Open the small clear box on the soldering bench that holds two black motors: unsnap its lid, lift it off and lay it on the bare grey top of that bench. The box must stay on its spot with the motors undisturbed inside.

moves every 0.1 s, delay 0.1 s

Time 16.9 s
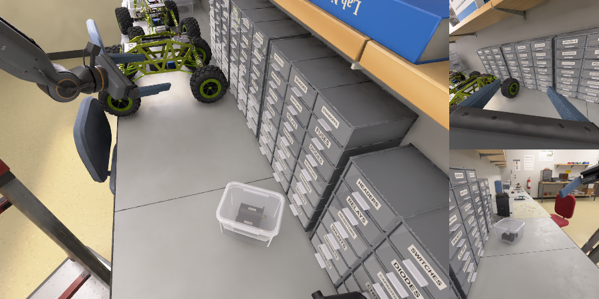C545 R445602436563530572563534431128e361494339

hold
R502502497499501501500
R504505492498502504484
R508509486497505507500
R512514479495508509463
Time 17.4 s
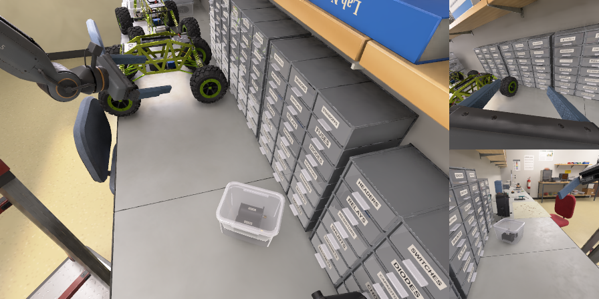C545 R446604433563534570560536429128e360494338

R515520472495512511500
R518526465496517512460
R520532462497519512460
R520535461498520510460
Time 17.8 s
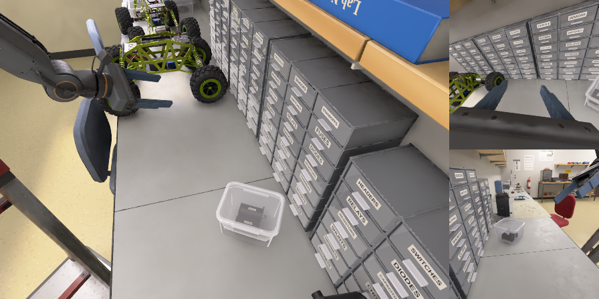C545 R453613420569549554538539416079e360493336

R520536460499522509500
R519537460499523507479
R520538461500523505500
R519538463501523504486
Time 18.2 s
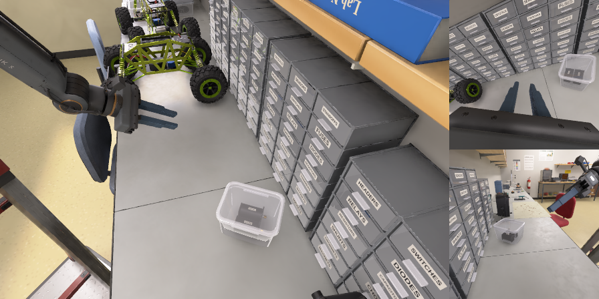C545 R461629403576558530504542409030e367496342

R517535466502521503500
R514530471501519501500
R511523478500515500500
R508517485500511500500
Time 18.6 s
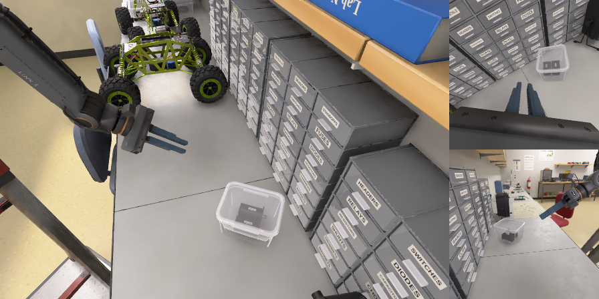C545 R468644389579560508476543413016e378504351

R505511490500507500500
R503506495500504500497
R502502497500502500497
R501500499500501500497
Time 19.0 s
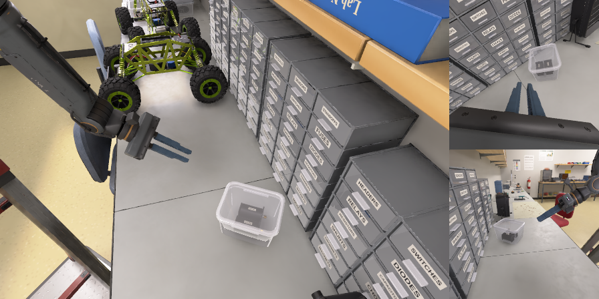C545 R470648386580560501468544416016e382508355

R500500500500500500497
hold
hold
hold
R502504497502503498500
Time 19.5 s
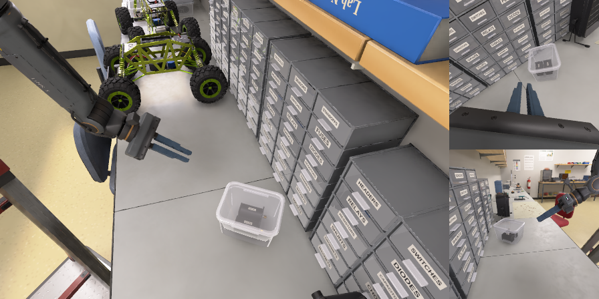C545 R470648385580560501468544416013e382508355

R504508493504505496500
R506513490507508494500
R508517486511511492500
R510522484514514489500
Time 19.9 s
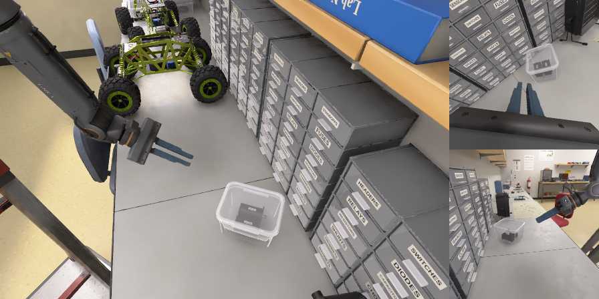C545 R471651383583556498464550421013e386512358

R511524482516516487500
R512524483517516485500
R512522483517515484500
R510520485517514484500
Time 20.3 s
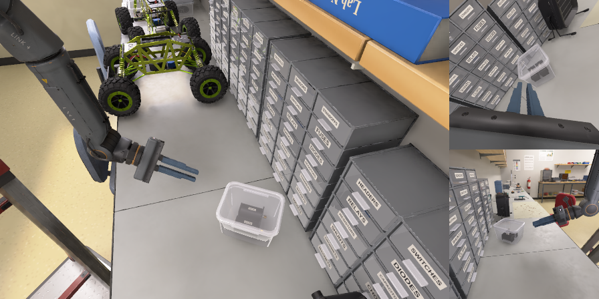C545 R476661375591541490461573445013e397528369

R509519487518513484500
R509517489518512483500
R508515490517511482500
R506512493515510484500
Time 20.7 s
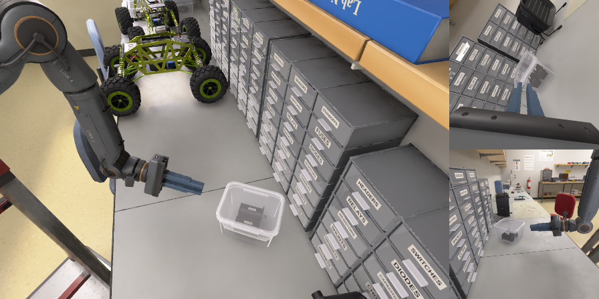C545 R481669369595521479474593474013e406549378

R505509495513508486500
R504506497510505488500
R503504498507504491500
R501502499504503494500
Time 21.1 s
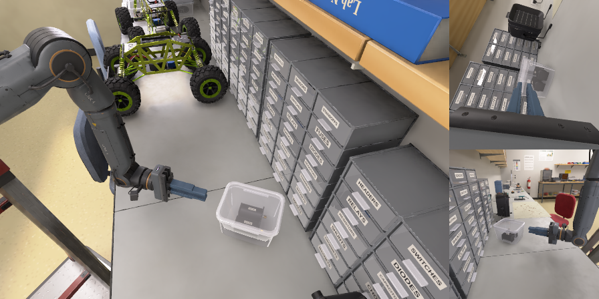C545 R483674367595505470493600495013e409565382

R501501500503501497500
hold
R500500500500500499500
hold
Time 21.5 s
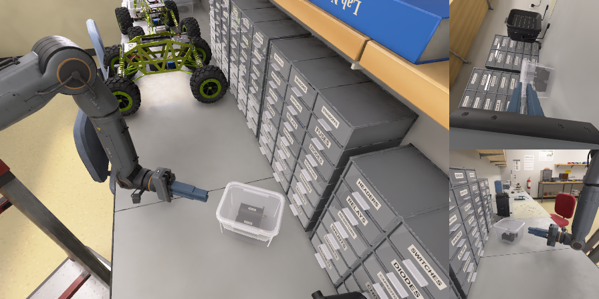C545 R484674367595501468499600500013e410569383

R500501500500500500500
hold
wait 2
R504501498500500499500
R510502497499500497500
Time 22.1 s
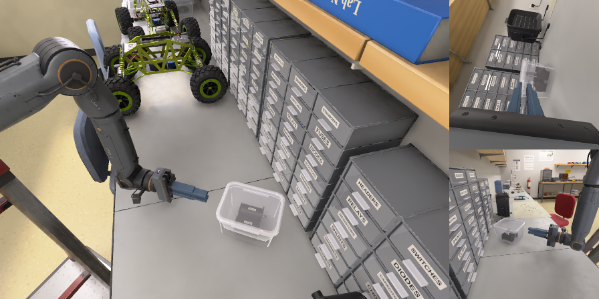C545 R484675367595500468500600500013e410569383

R515504495498501495500
R519505494498501494500
R520505494498500494500
R518503493499500495500
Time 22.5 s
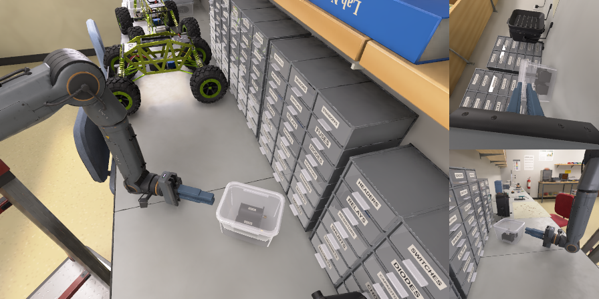C545 R490676365594493467506600497013e414576381

R514502495
R510501496499499499500
R507501498
R504500499500500500506
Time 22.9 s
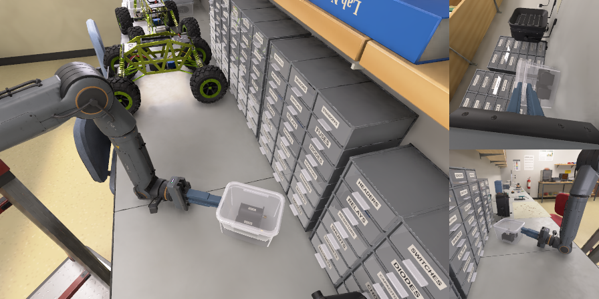C545 R496677362594488467511599496013e418581377

R502500499
hold
hold
hold
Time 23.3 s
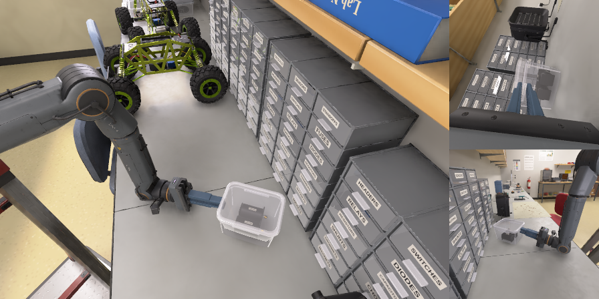C545 R497677362594488467511599496013e419581376

hold
R500500500500500500505
hold
R500499500500500500505
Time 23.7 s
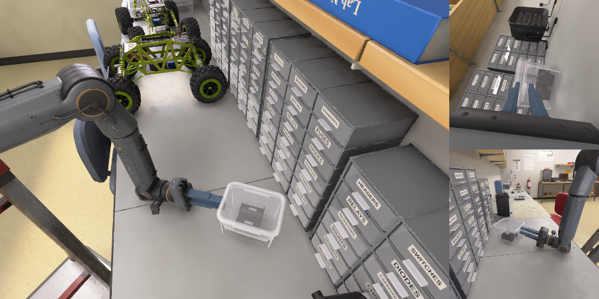C545 R497678362594488467511599496024e419581376

hold
R501500500500500500505
hold
hold
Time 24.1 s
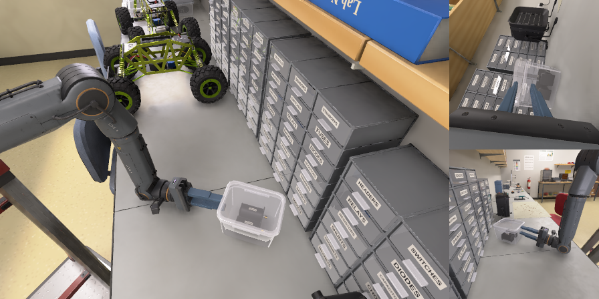C545 R497677362594488467511599496034e419581376

hold
R499502500501500501490
R497503500501500502500
R495500501501500503500
R493496502501500504500
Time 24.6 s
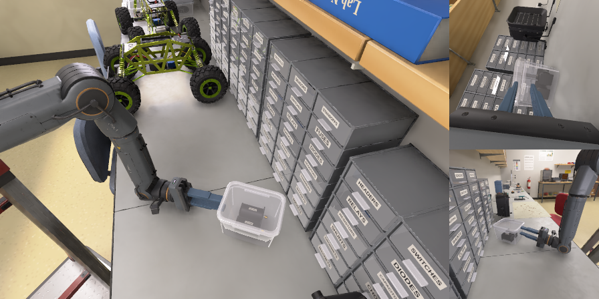C545 R497678362594490467510599497034e418581376

R494491502501500504500
R496487502501500504500
R499486501501500504500
R502487499501500503496
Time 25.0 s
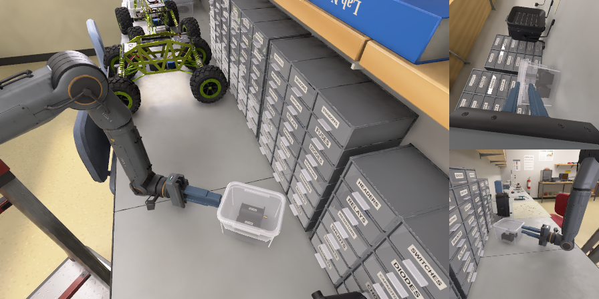C545 R495675363594496467504600498024e416573377

R505492498501500502500
R507495498501500501492
R506498498
R505499498
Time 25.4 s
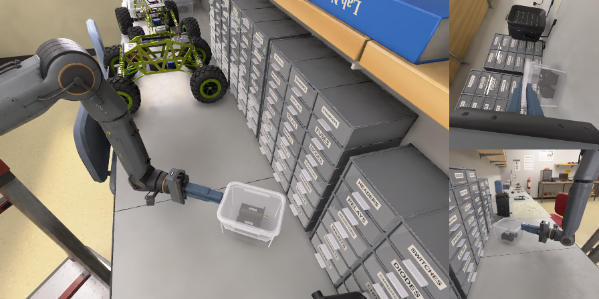C545 R496671362594500467500600500012e416567375

hold
hold
R500500500500500500488
hold
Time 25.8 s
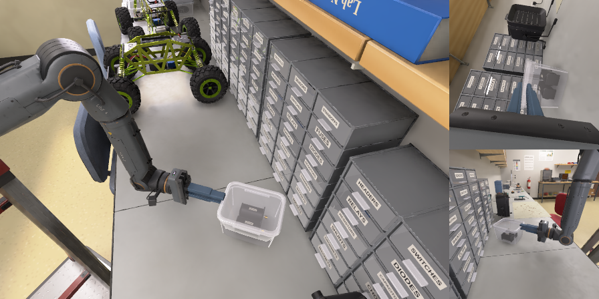C545 R498671362594500467500600500012e417567375

hold
hold
R500497500
R500493499
R500488499
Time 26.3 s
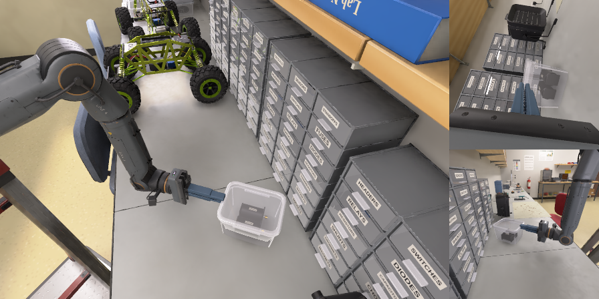C545 R498671362594500467500600500003e416566375

R500485500
R500484500
R500485500
R500489500
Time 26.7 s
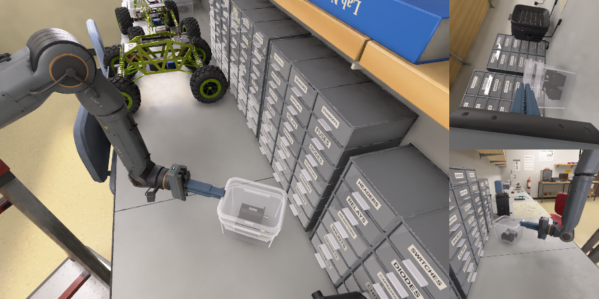C545 R498665362594500467500600500003e415561374

R500494500
R500498500
hold
hold
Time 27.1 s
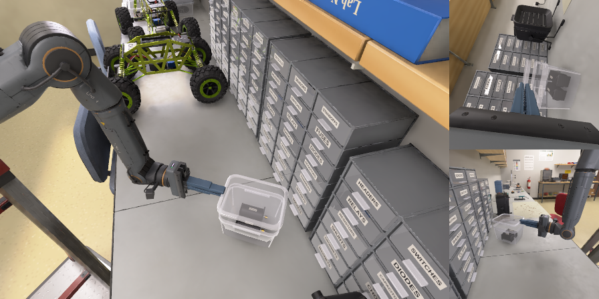C545 R498662362594500467500600500003e414558373

R498499495500503500500
R495499488500505500500
R491498482500508500500
R488498475500512500500
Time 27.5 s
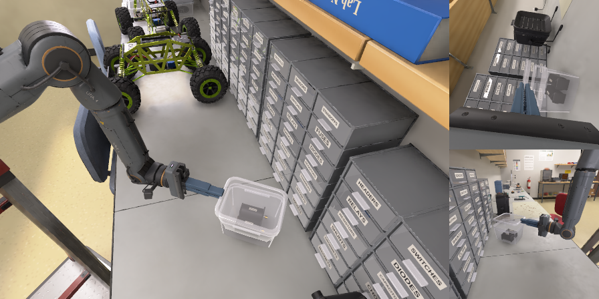C545 R496661359593500462500600500003e414558373

R485499468500516501500
R483501463501518501500
R482503461501518501500
R482506461502518502500
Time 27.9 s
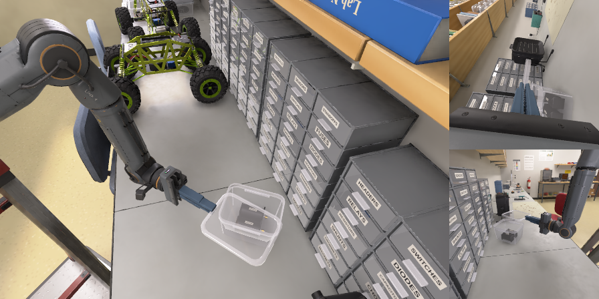C545 R489661344581502442499600501003e414557373

R483514463503518504500
R484523466505517505500
R487533472506513505500
R491540481507509506500
